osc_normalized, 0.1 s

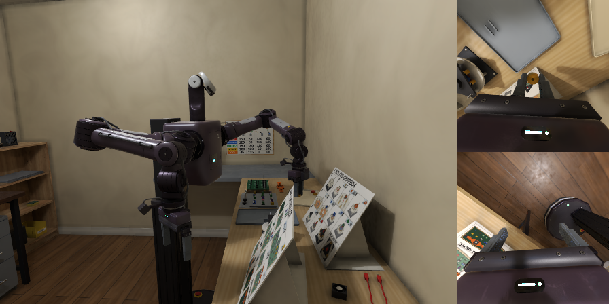R 162 -465 145, 0 0 -100, -84 55 0, 110. L 488 170 134, 0 0 -100, 56 83 0, 24. Base. Camera 536 -1143 545, -28 95 -15, 96 28 -3

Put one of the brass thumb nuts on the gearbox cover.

[0.000, 0.000, 0.000, 0.000, 0.000, 0.000, -1.00, -0.014, -0.167, 0.000, 0.001, -0.005, 0.067, 1.00, 0.000, 0.000, 0.000]
